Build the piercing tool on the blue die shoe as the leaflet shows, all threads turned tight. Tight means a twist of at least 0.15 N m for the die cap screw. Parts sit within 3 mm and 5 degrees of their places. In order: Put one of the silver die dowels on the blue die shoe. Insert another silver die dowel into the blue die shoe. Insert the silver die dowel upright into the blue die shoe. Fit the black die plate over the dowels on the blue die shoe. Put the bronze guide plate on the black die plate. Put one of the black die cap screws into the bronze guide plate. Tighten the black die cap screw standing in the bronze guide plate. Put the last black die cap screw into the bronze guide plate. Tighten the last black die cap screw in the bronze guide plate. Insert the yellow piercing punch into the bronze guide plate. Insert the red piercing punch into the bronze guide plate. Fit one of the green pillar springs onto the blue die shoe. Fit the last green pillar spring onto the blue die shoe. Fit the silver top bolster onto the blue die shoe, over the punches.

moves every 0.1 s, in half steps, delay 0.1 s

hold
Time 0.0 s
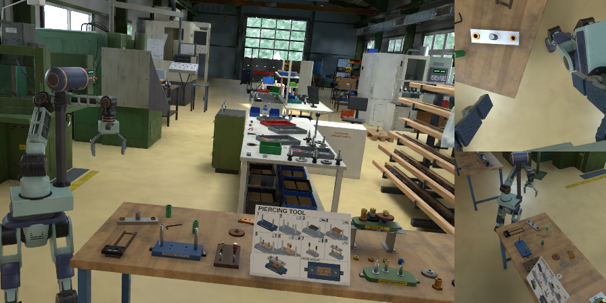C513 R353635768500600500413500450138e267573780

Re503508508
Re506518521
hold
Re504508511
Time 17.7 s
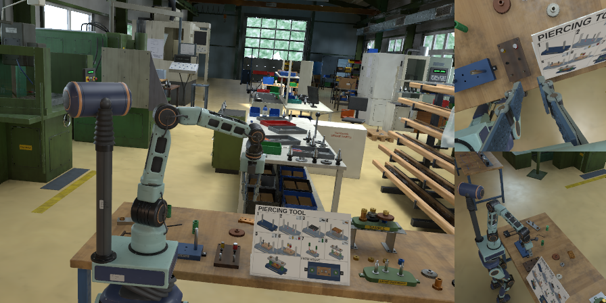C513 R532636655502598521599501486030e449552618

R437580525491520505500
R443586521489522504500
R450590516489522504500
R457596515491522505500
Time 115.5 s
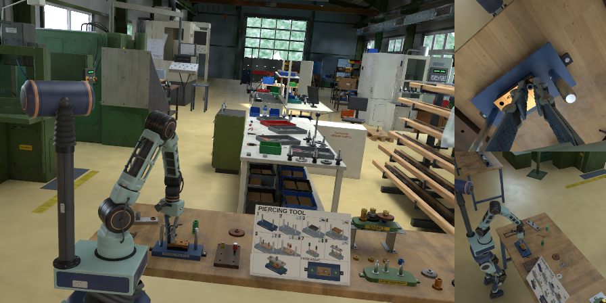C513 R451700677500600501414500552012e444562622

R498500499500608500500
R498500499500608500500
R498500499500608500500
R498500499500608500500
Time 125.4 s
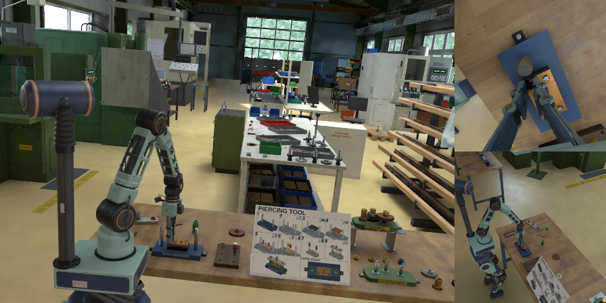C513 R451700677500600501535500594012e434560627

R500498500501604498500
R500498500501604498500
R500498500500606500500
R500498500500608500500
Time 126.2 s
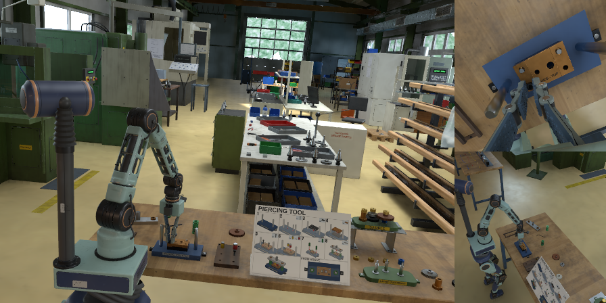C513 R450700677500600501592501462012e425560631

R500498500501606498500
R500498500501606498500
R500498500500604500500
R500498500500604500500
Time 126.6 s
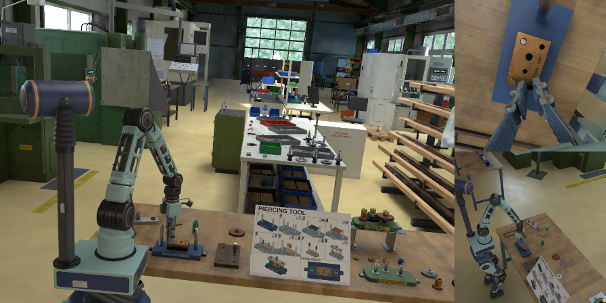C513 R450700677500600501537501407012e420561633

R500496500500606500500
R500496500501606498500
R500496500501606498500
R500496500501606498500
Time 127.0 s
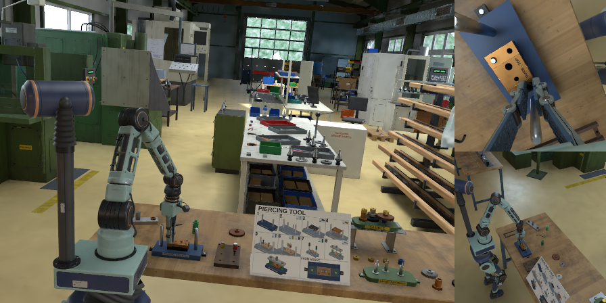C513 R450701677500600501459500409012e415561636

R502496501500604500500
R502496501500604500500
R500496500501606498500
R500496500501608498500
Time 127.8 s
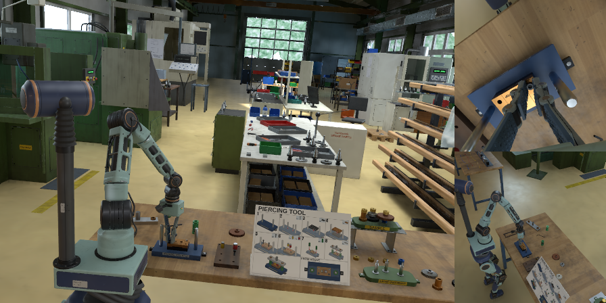C513 R450701677500600501410500544012e403565642

R502494501500544500500
hold
hold
R500500500500500500500
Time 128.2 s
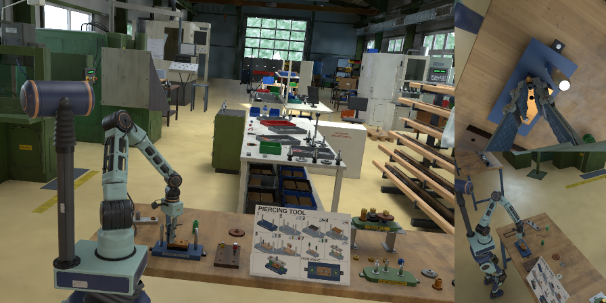C513 R450701677500600500434499575012e398568645

hold
hold
hold
R500500500500500500510
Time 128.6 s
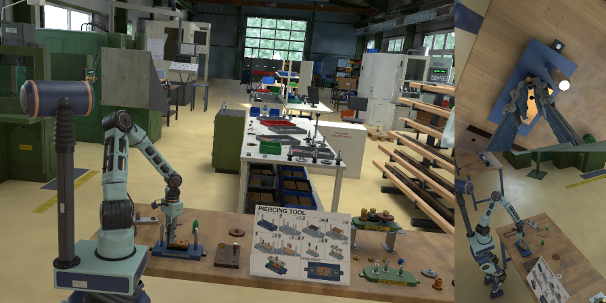C513 R450701677500600500434499575012e398568645

R500500500500500500507
hold
hold
hold
R500498500500488500500
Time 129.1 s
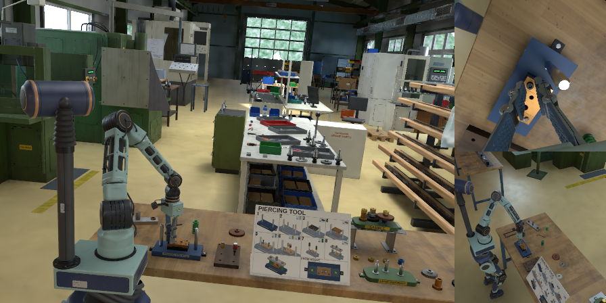C513 R450701677500600500434499575019e398568645

R500496500500472500500
R501496498500442500500
R500500500500412500500
R500500500500396500500
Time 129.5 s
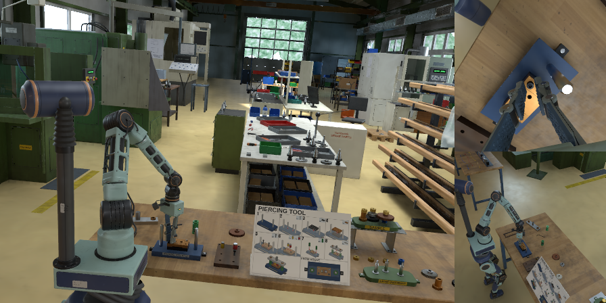C513 R450700677500600500418500558019e400566644

R500500500500390500500
R500500500500390500500
R500500500500390500500
R500500500498390499500
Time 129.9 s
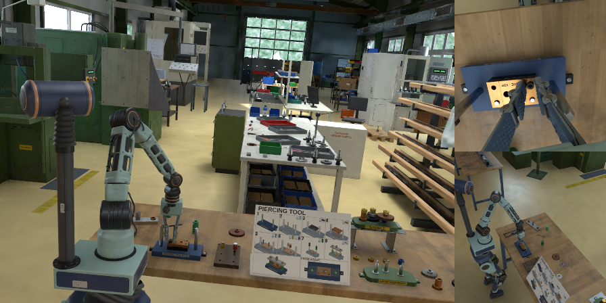C513 R450700677500600501402500481019e408563639

R500500500497390501500
R500500500499390502500
R500500500499390502500
R498500499500390500500
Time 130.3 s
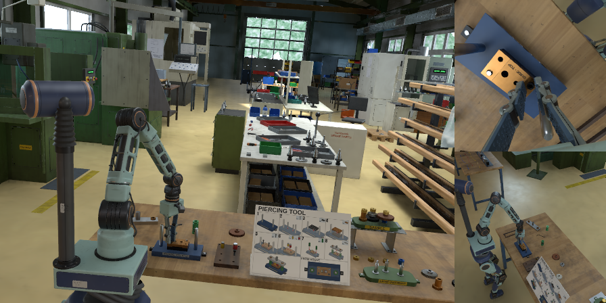C513 R451700677500600501448500414019e414562636

R500500500500390500500
R500500500500388500500
R500500500499388502500
R500500500499390502500
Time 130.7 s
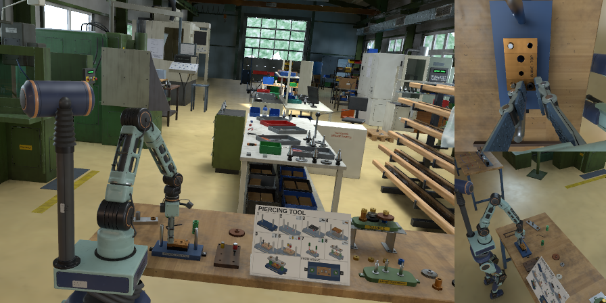C513 R450700677500600501529501404019e419560633

R500500500500392500500
R500500500500392500500
R500500500500390500500
R500500500500390500500
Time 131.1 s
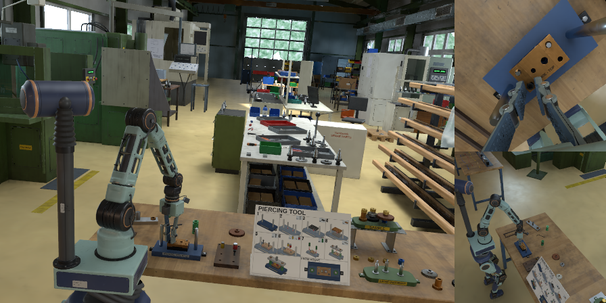C513 R450700677500600501590500457019e424560631

R500500500500392500500
R500502500500390500500
R500502500499388502500
R498500499497390501500
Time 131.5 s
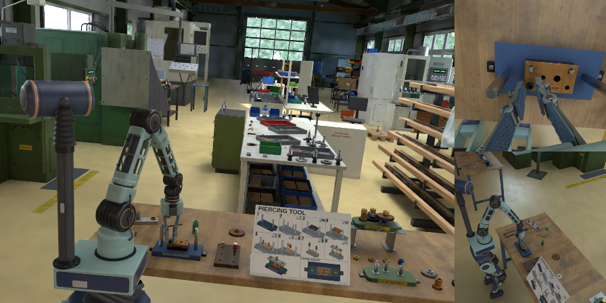C513 R451700677500600501593499538019e429560629

R500500500500392500500
R500500500500392500500
R500500500500390500500
R499500502500390500500
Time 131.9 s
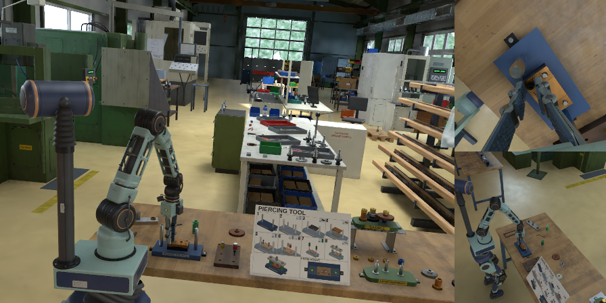C513 R451700677500600500534500594019e434560627

R500500500500390500500
R500500500500392500500
R500500500500392500500
R500500500500390500500
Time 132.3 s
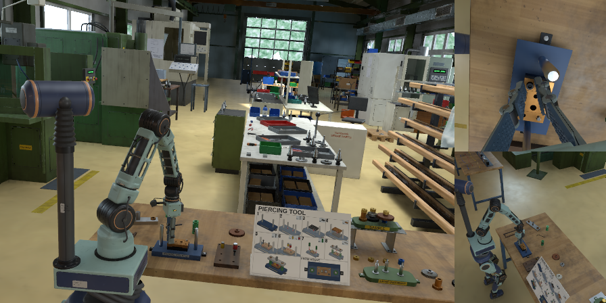C513 R451700677500600501454500589019e438561625

R500500500499390502500
R500502500499422502500
R500500500500468500500
hold
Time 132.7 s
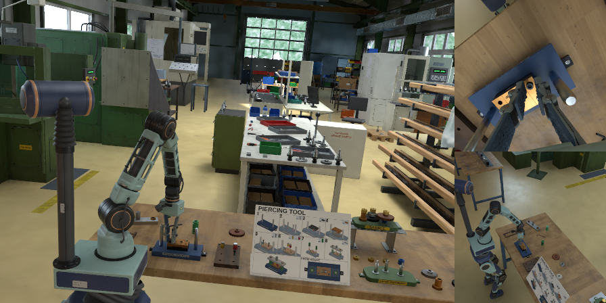C513 R451700677500600500406500534019e444562622

R500500500500502500481
hold
R500500500
hold
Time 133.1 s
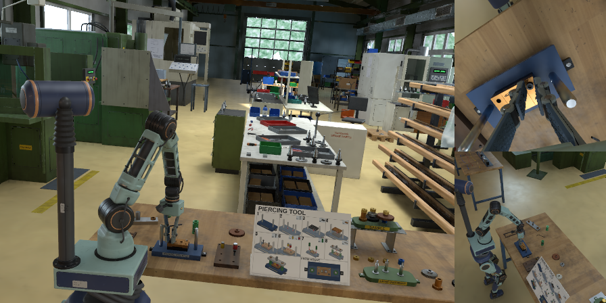C513 R451700677500600500405500532013e444562622

hold
hold
hold
R498500499500530500500
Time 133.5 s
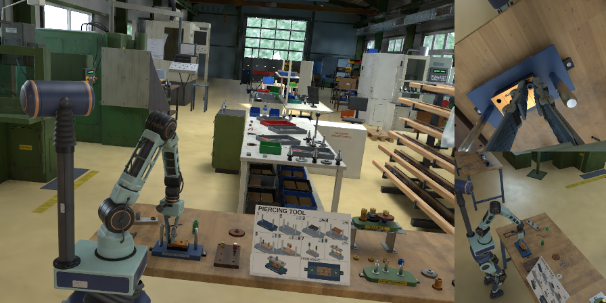C513 R451700677500600500405500532012e444562622

R498500499500574500500
R498500499500600500500
R498500499500606500500
R498500499500606500500
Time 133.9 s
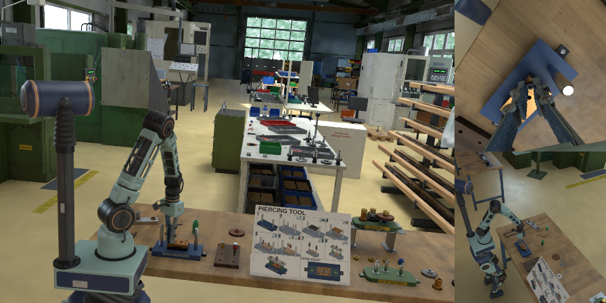C513 R451700677500600500429500570012e441562624

R498498499500604500500
R498498499500606500500
R497498501500606500500
R497498501500608500500
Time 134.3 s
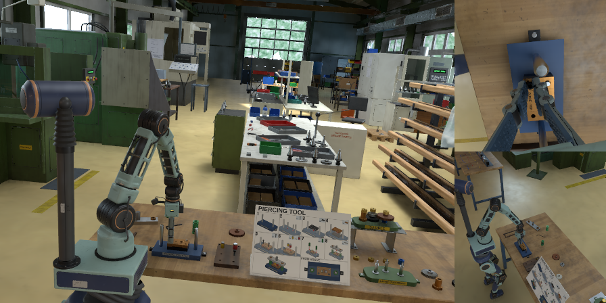C513 R451700677500600501500499600012e436561626

R497498501501606498500
R497498501501606498500
R499498502500606500500
R499498502500606500500
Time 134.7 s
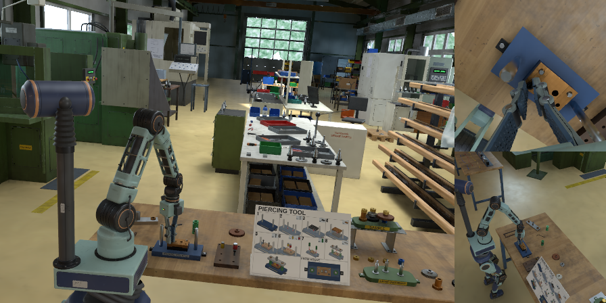C513 R451700677500600501572499570012e431560628

R499498502500604500500
R499498502500604500500
R499498502501606498500
R499498502501606498500
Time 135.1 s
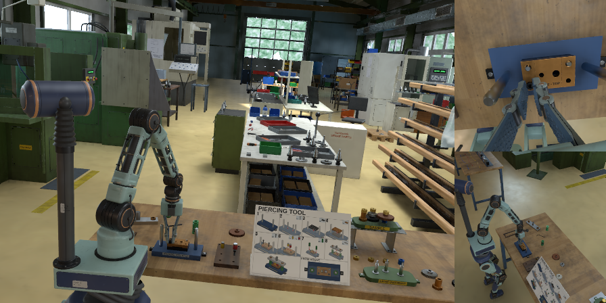C513 R450700677500600500600500498012e427560630

R500496500503604499500
R502496501503606499500
R502496501500606500500
R502496501500604500500
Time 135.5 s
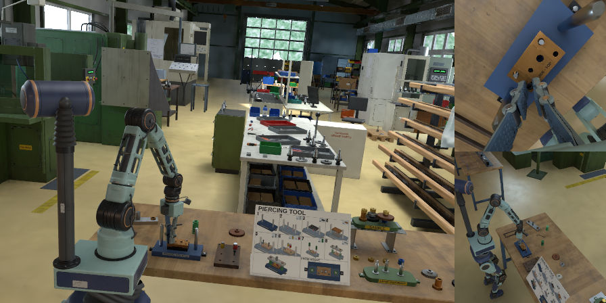C513 R450701677500600501568501427012e422560632

R502496501501604498500
R502496501501604498500
R502496501501606498500
R502496501501604498500
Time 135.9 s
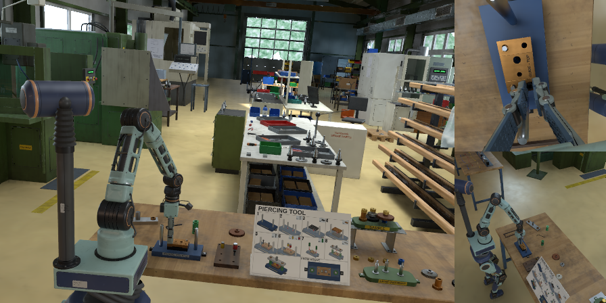C513 R450701677500600500495500400012e418561635

R503496499501604498500
R503494499501606498500
R503494499501604498500
R503494499501574498500
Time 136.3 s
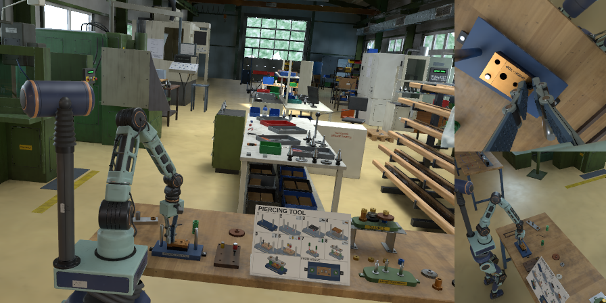C513 R450701677499600501426500433012e412562638

R503494499501530498500
hold
hold
R501494498500518500500
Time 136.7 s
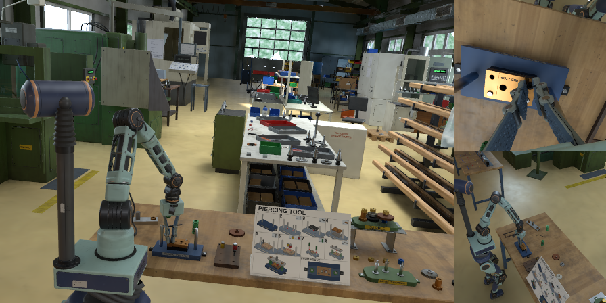C513 R450701677499600501408500461012e410563639

R501494498500536500500
R501494498501540498500
R501494498501542498500e491500500
R501494498501542498500
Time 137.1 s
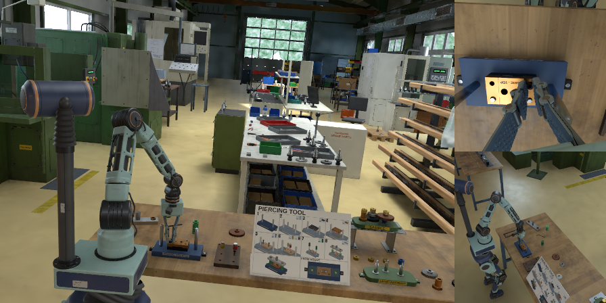C513 R450701677499600501402500481012e408563640

R501494498501542498500
R501494498501542498500
R500494500500540500500
R500494500500526500500
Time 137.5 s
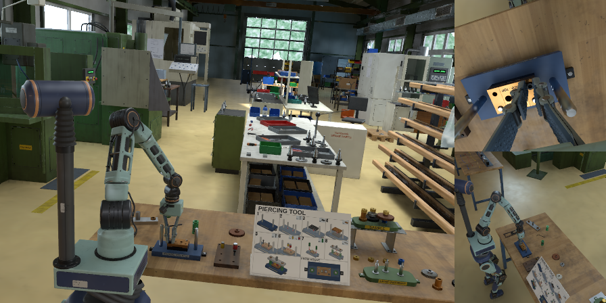C513 R450701677500600501401500513012e406564641

hold
hold
R502494501500516500500
R502494501500530500500
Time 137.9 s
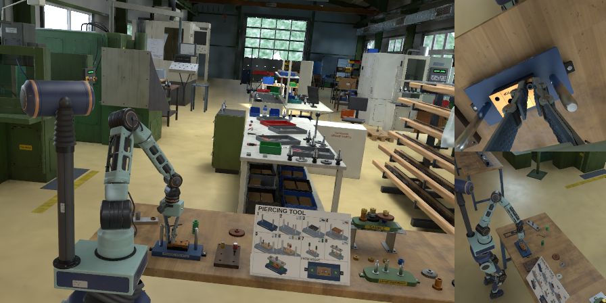C513 R450701677500600501403500524012e405565642

R500494500501536498500
R500494500501538498500
R500494500500538500500
R502494501500534500500
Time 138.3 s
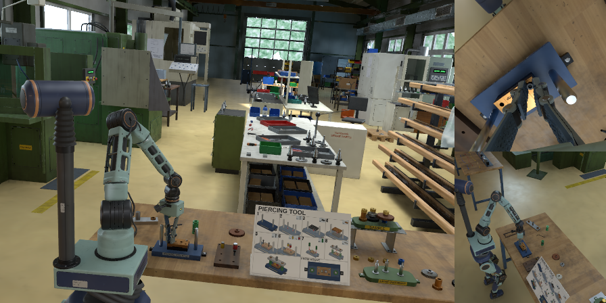C513 R450701677500600501412500547011e402565643

R500494500500522500500
hold
hold
R500494500500502500510
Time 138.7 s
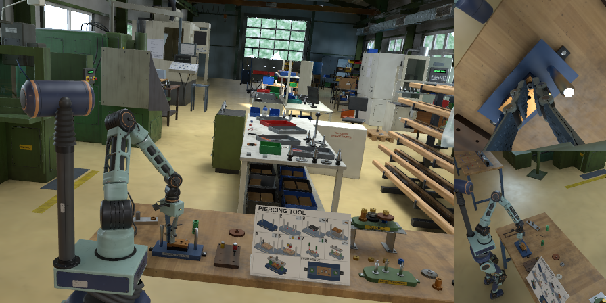C513 R450701677500600501420499560011e401566644

R500494500500502500508
hold
hold
R501498498
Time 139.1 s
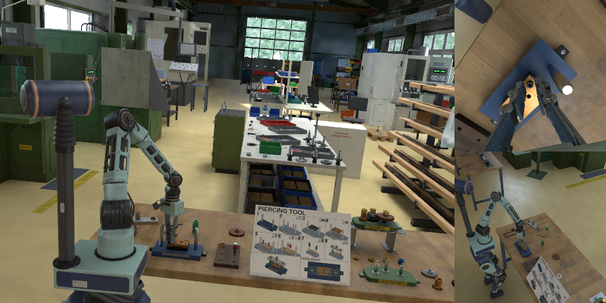C513 R450700677500600501421499561019e400566643

R510478494500492500500
R522458486500480500503
R552456470500458500500
R581468457500440500505
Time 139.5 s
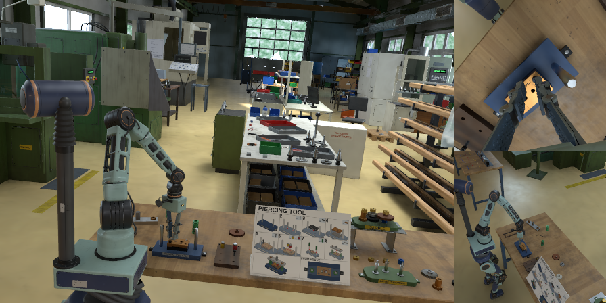C513 R454694675500600501414499551021e402564639

R593480456499430502500
R590488461497424501500
R589494472498422499500
R586498479500424500504
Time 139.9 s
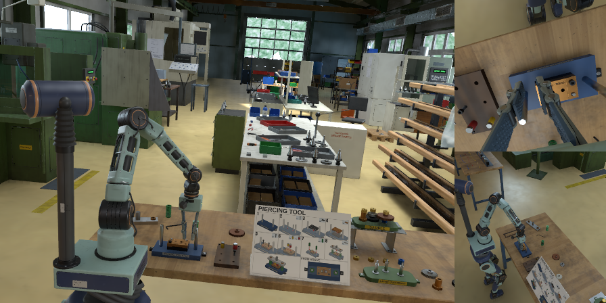C513 R474690667499600501400499500024e415561636

R587500486500424500500
R584502496501424498500
R586506506501422498500
R587508513500424500503
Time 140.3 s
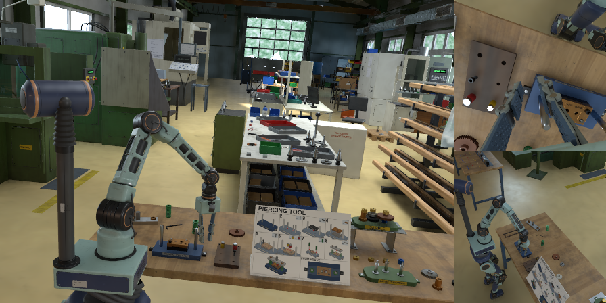C513 R493690665499600501416500446028e428564638

R589512523500424500500
R587516531501424498500
R589524537501426498500
R585530537501434498500
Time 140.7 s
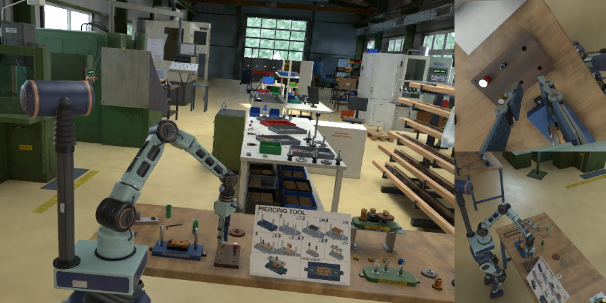C513 R512693670499600500459500409031e444572643

R563536531503450499500
R537536520503468499500
R517522511501482498500
R505508503501494498500
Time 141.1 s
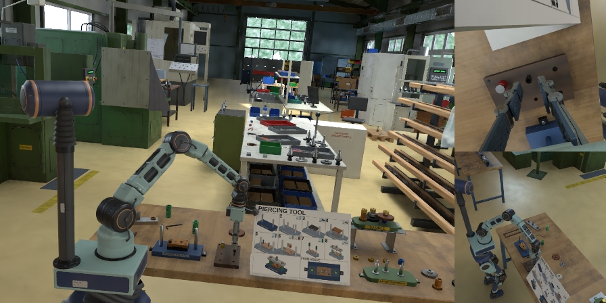C513 R524700676499600501491501400031e456583646

hold
hold
R499508502
R501518503500502500493
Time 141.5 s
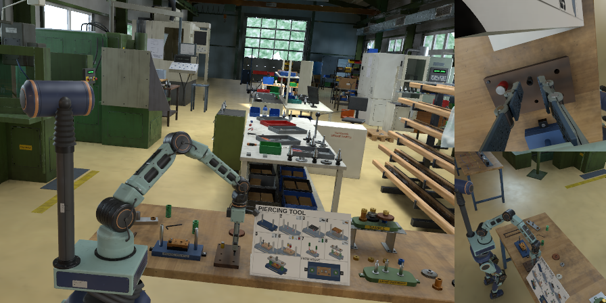C513 R525701676500600501492501400031e457583646

R500520500
R500516500
R500512500
R500510500
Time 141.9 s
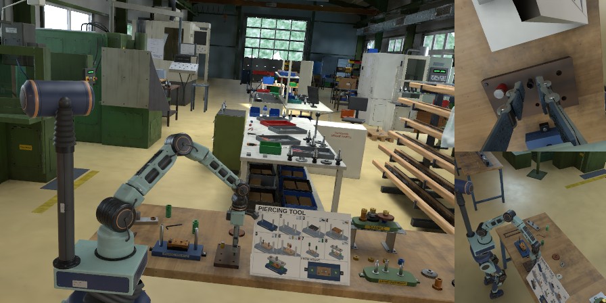C513 R525705677499600501492501400024e458585647

hold
hold
R500498500500500500475
hold
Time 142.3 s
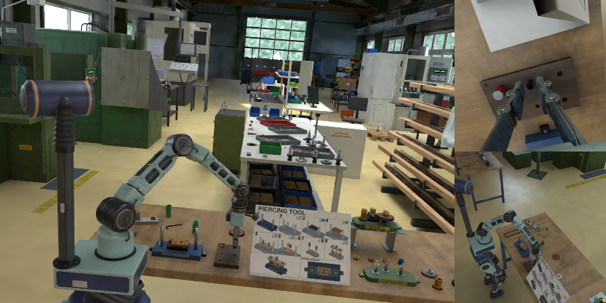C513 R525705677499600501492501400024e459586648

hold
hold
hold
hold
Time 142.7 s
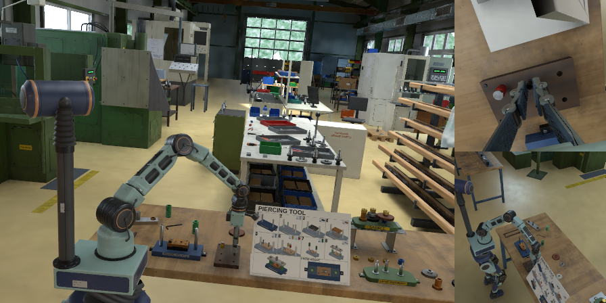C513 R525705677499600501492501400012e459586648

hold
hold
R500484500
R498466499500496500500
R490448488500480500500
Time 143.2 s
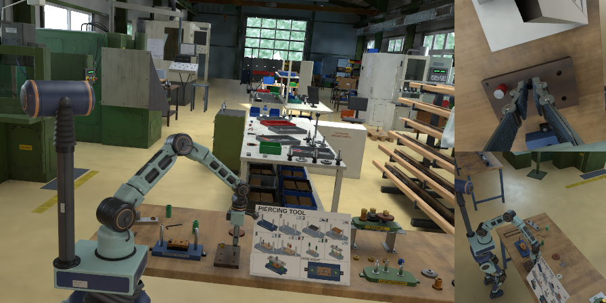C513 R525703677499600501492501400012e458585647

R480438477500462500500
R463442462500444500500
R450454451500432500500
R446468451499428502500
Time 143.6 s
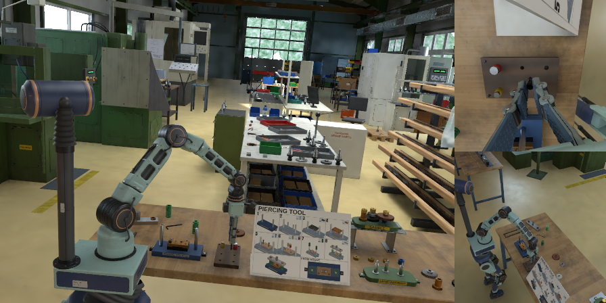C513 R519691670500600502525502403012e453575640

R447476454499428502500
R445482462499428502500
R443484466499426502500
R441486476497426501500
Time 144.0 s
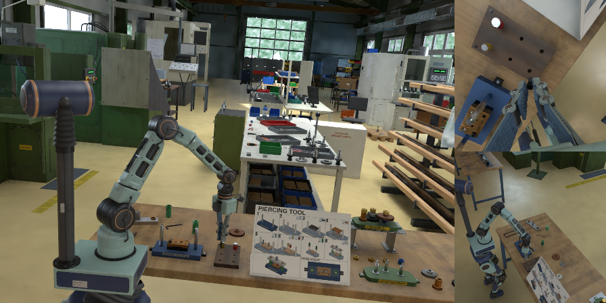C513 R507686661500600502572501431012e445565627

R439488484498428499500
R437492496500428500500
R437494507499426502500
R438496519497428501500
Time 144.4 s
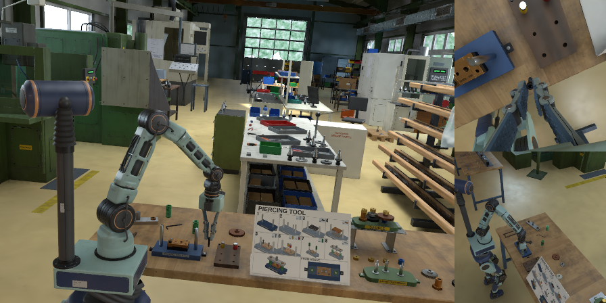C513 R493683658501600502598500480012e438559619

R439500530500428500500
R438504541500426500500
R442506545499428502500
R444512551499432502500
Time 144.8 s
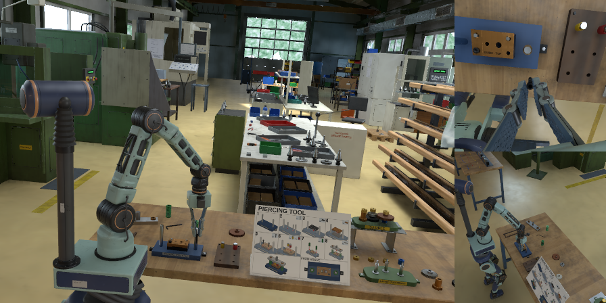C513 R479684665501600501594499535012e433557617

R446518552500436500500
R458524542500450500500
R470528530502464501500
R486520515502480501500
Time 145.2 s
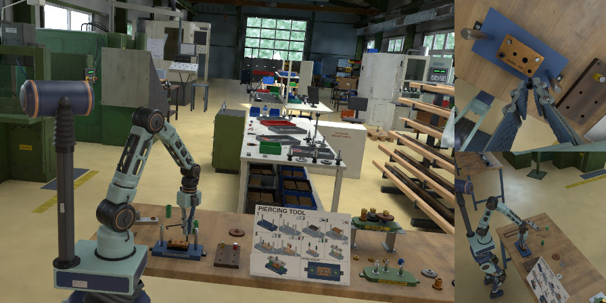C513 R469688675501600500571499571012e433558621

hold
hold
hold
hold
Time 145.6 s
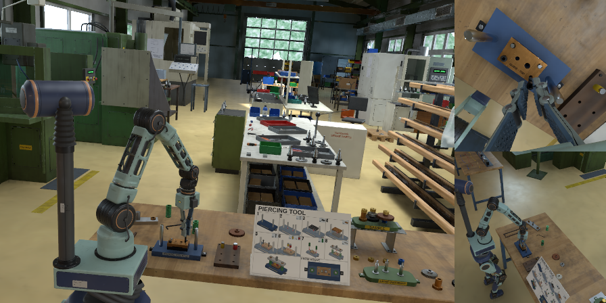C513 R468690676500600501567499575012e434559623

R501502503502500501500
R501506503504500500500
R502508501
R500510500
R500510500
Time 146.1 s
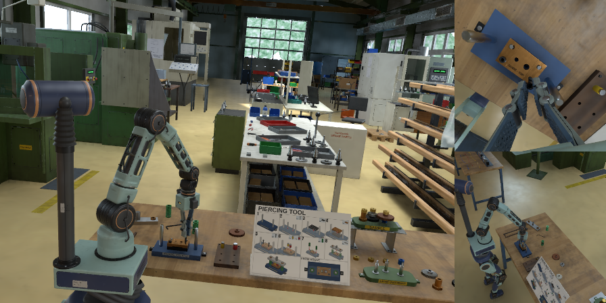C513 R468691676500600503567498575012e434559622

R500510500
R500510500
R500512500
R500512500
